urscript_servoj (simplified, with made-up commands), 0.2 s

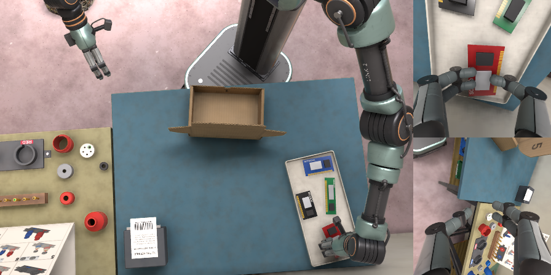R joints 2 22 113 54 -89 -51, 471 -193 1033, 26 55 -79, 33 72 61, 36, tips 0 -27 146, 12 26 146, -12 25 146. L joints 12 49 48 51 -73 -57, 391 656 881, 2 0 -100, -90 43 -2, 21, tips 0 21 129, 12 -17 130, -12 -17 130. Torso joints 871. Base. Camera 555 279 2161, -11 -10 -99, -65 76 0
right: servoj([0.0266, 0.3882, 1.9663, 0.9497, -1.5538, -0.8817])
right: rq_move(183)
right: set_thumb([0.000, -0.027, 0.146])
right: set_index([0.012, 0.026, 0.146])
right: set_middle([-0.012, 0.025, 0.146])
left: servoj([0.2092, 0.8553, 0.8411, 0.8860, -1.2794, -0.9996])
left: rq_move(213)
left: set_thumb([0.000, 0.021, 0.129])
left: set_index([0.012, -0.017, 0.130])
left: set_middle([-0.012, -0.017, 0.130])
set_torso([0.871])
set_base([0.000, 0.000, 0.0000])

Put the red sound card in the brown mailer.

right: servoj([0.0249, 0.3898, 1.9683, 0.9506, -1.5526, -0.8810])
right: rq_move(182)
right: set_thumb([0.000, -0.028, 0.145])
right: set_index([0.012, 0.025, 0.146])
right: set_middle([-0.012, 0.026, 0.146])
left: servoj([0.0969, 0.9268, 1.0100, 0.9712, -1.3170, -0.9022])
left: rq_move(243)
left: set_thumb([0.000, 0.016, 0.127])
left: set_index([0.012, -0.013, 0.129])
left: set_middle([-0.012, -0.014, 0.129])
